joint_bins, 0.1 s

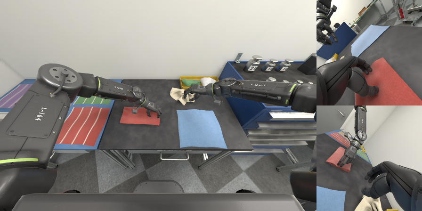R joints 100 54 -126 91 -9 27 90, 558 -176 931, 15 34 -93, 40 84 37, 20, tips 13 23 105, 20 56 106, 5 55 105, -8 34 55, -18 33 50. L joints 96 18 -136 80 -17 28 94, 511 27 816, 0 -2 -100, 5 100 -2, 40, tips 12 -13 104, 20 -66 105, 5 -65 105, -8 -34 55, -18 -33 50. Torso joints 713. Base. Head 0 50. Camera 130 -1 1378, 64 0 -77, 0 -100 0

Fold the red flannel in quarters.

128 128 128 128 128 128 128 63 128 128 128 128 128 128 128 128 128 128 128 128 128 128 128 128 129 128 128 128 128 128 94 128 128 128 128 128 128 128 128 128 128 128 128 128 128 128 128 128 128 128 128 128
